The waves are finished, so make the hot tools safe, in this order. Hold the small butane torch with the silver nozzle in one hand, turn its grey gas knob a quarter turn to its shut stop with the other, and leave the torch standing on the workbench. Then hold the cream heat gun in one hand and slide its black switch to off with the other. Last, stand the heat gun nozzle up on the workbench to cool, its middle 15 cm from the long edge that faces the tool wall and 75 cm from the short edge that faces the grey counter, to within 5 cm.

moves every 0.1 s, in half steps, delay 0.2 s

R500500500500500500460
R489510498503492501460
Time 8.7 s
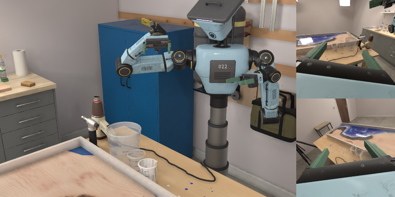C520 R510590674494529405400503507110e465627748 L603628664405507468470519593110e668692708

R469526496504480501460
R452542491508472499468
R446548491511470500500
R445550494510468503500
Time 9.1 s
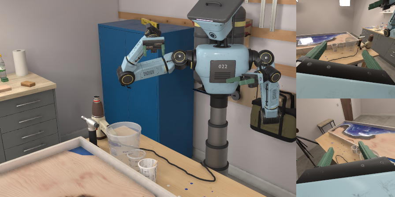C520 R506594673504532405400503497070e467637742 L603628664405507468470519593110e668692708

R446550496510466503500
R443552495511468502500e511530524
R440552493514470504500e496508537
R440552498518472504500e487488541
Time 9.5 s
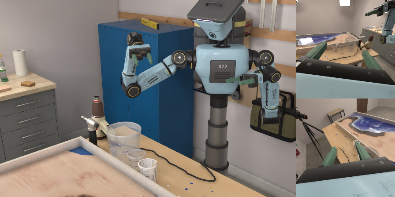C520 R494606672527539412404503472060e475656737 L603628664405507468470519593110e668692708

R440554498522476507500e482474538
R437556495525480510500e476458540
R437556495527482512500e475450532
R435556497527484512500e475438526
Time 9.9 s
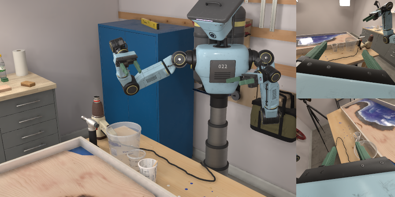C520 R481618671542552426412505453060e473654746 L603628664405507468470519593110e668692708

R435556497527484512500e477428525
R435556497529484515500
R438554498529486517500
R442548499526488519500
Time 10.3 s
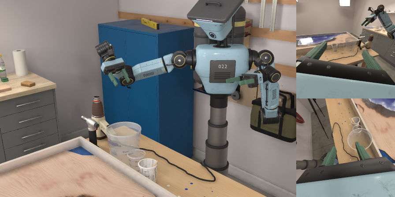C520 R466630670546569445418509443060e467641752 L603628664405507468470519593110e668692708

R445544500522490522500
R444542503523492524500e506356504
R446538502522494526500e514376478
R448540497523492528500
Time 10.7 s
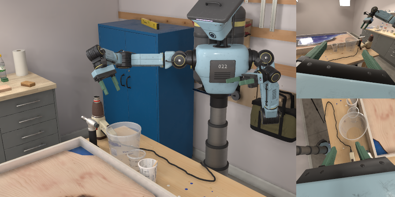C520 R454641670539585464423509437060e464619754 L603628664406507468470519593110e668692708

R447540495523492528500
R448538497520492527500
R447538500520492527500
R449536501520492527500
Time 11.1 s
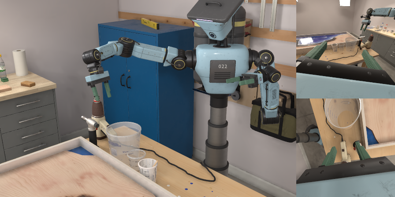C520 R442649670522596481425504433060e468598746 L603628664406507468470519593110e668692708

R455530499519492523500
R464524500515494518500
R477516500511496513500
R485508501505498509500
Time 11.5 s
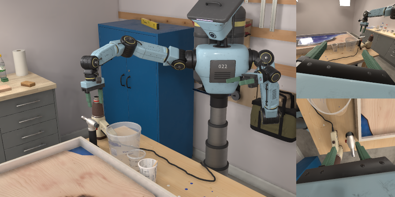C520 R432656670505600496429501429060e471595734 L603628664406507468470519593110e668692708

hold
hold
hold
R490522501
R480544505500502500500
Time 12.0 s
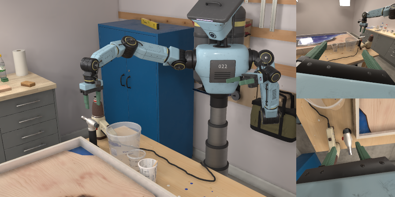C520 R429658670500600500430500428060e472595730 L603628664405507468470519593110e668692708

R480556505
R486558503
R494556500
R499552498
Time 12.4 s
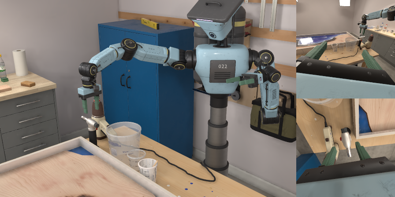C520 R426666670500600500430500429060e472599729 L603628664406507468470519593110e668692708

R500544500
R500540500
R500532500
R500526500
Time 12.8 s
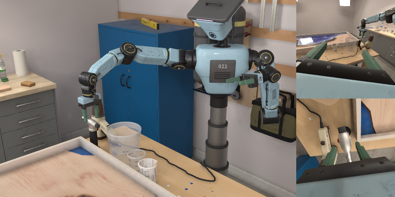C520 R425677671500600500430500429060e471604727 L603628664405507468470519593110e668692708

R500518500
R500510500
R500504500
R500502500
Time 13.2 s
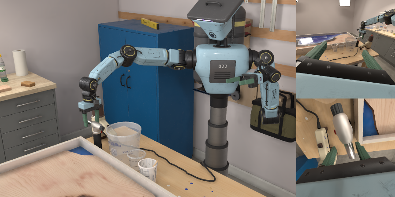C520 R425683671500600500430500429060e471606726 L603628664405507468470519593110e668692708

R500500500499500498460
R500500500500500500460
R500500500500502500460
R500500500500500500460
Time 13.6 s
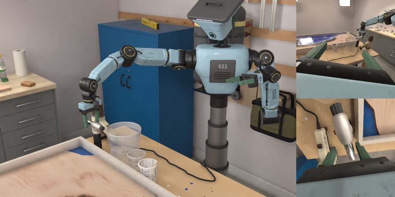C520 R425684671500600500430500429060e471607725 L603628664405507468470519593110e668692708

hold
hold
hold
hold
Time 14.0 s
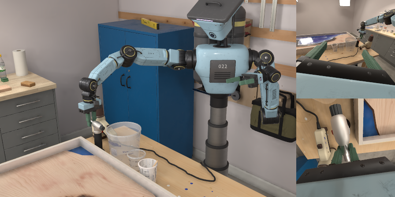C520 R425684670500600500430500429022e471607725 L603628664405507468470519593110e668692708

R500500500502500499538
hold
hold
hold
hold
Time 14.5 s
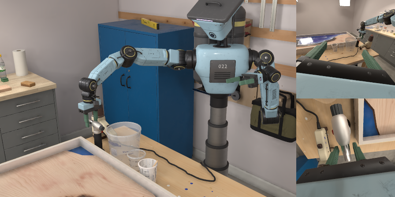C520 R425684670500600500430501429050e471607725 L603628664405507468470519593110e668692708

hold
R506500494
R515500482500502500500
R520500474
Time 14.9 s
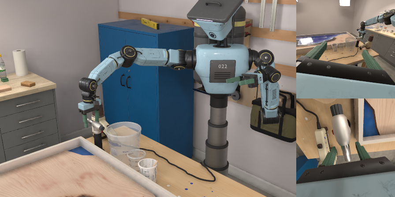C520 R425684670500600500430501429060e472607725 L603628664405507468470519593110e668692708

R524500471
R524500472
R521500476
R517500481
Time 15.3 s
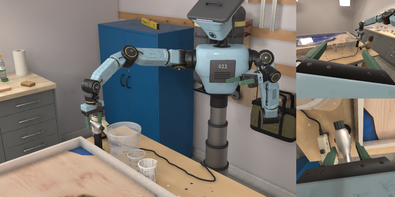C520 R430684665500600500429501429060e473606721 L603628664405507468470519593110e668692708

R510500486500502500500
R506500492
hold
hold
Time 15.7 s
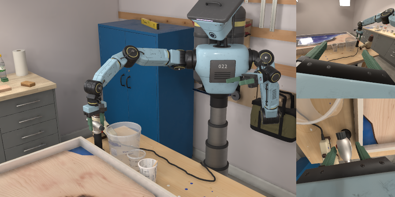C520 R433684661500600500429500430060e475606719 L603628664405507468470519593110e668692708

hold
R500500500498500501460
R500500500500500500460
R501500502500500500460
R500500500500500500460
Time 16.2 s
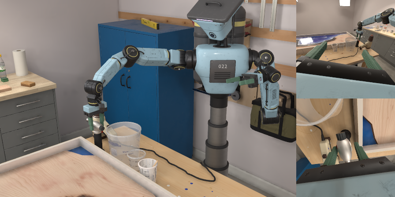C520 R434684661500600500428500430046e475605719 L603628664405507468470519593110e668692708

hold
hold
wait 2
R500476500
R501450502
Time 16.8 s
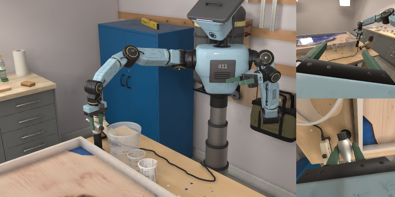C520 R433684661500600500428500430041e475605719 L603628664405507468470519593110e668692708

R504430505497498499500
R507422513496496495500
R511422524493494487500
R515426537490490482500
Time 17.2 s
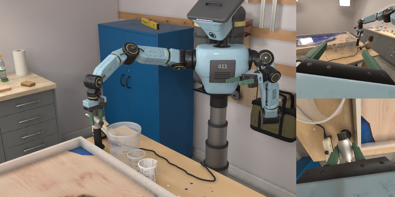C520 R434675661500600499429500430041e474601721 L603628664405507468470519593110e668692708

R522432552486486477500
R529438560483486474500e471520597
R534444560482484472500e473542592
R539448556484482472500e476568576
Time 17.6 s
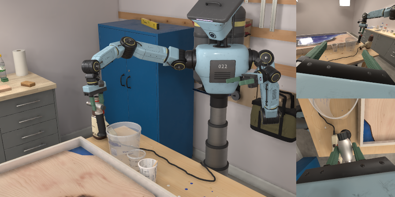C520 R437658669513599492434503425041e470596736 L603628664405507468470519593110e668692708

R556456544484482472500e480598558
R573466532486482473500e487626530
R592480521488480477500e497628503
R604490512490480478500e506598506 L495502498502500499460
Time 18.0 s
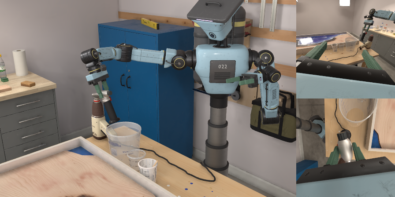C520 R444648680532593483443505418041e465611753 L603628664405507468470519593110e668692708

R608500505493480479500e506550517 L471514495514500497460
R606506493494480483500e503520516 L444522490526500495460
R596518477494480489500e499490509 L425528486532500495460
R590526462496480495500 L416534485536502494462
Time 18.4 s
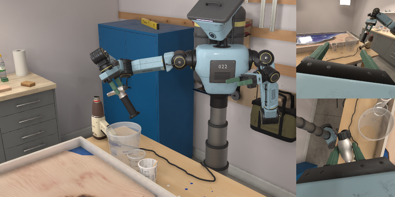C520 R464645684550585481457505410041e465632755 L602629664406508468470517594097e666692707

R586532451498480501500 L417534487536502494500
R580536444497480503500 L417534487538500493500
R575540442498480505500 L417534487538500493500e438482492
R574542440500480506500 L417534487538500493500e454480484
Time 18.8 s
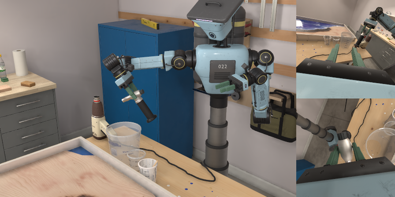C520 R487650676556582488474504404041e464623755 L583636660406520474471491595038e655689704

R576544439500480506500 L419532486538500493500e474474473
R578542439498482505500 L419532486536500494500e489468462
R572538445498482505500 L417532487536500494500e493464456
R562534453498484505500 L419534488536500494500e487462458
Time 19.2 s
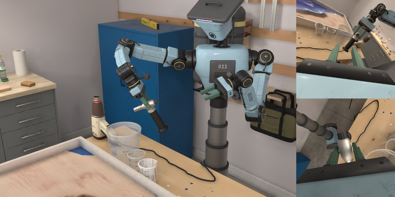C520 R502658665554584495487503401041e470597739 L567642657407531480471469590038e645685701

R547524464497488503500 L426530488534502494500e485460463
R530516477498492501500 L435526491530502496500e486460467
R515508488 L453518493522500496500e486470477
L469510496514498497500
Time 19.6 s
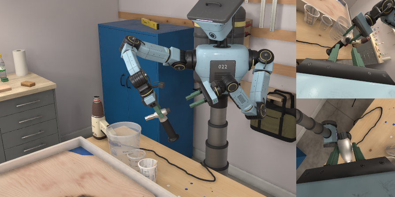C520 R517666653550587501501500400041e477593722 L547650654409540493469444577038e642676692

L485504499
L497500499503500501500
L502500499
hold
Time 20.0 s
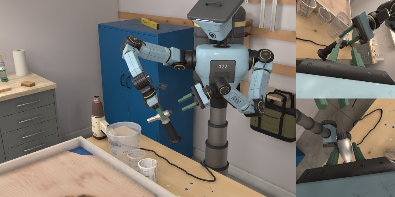C520 R519667652550586502503500400041e478593720 L539653653409542497468436570038e639672689

L498502501
L487510500499500504500e506502500
L477520502501500508500e508504499
L473526501503500509500e500506506
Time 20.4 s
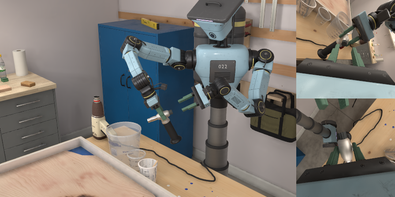C520 R519667652550586501503500400041e478593720 L539653653409542497468436570038e639672689

L469526502503500508500e491508512
R500498500 L467520503500500506500e491500503
L471516502e496492495
L477510500501500502500e494490494
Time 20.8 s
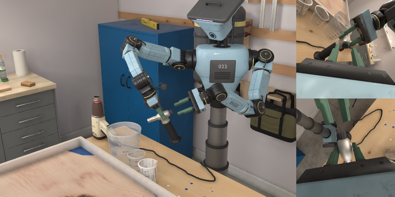C520 R519667652550586501503500400041e478593720 L534658653407537498472433569038e639673690

L481506500e491492499
L485506501
L490502501
L496502499
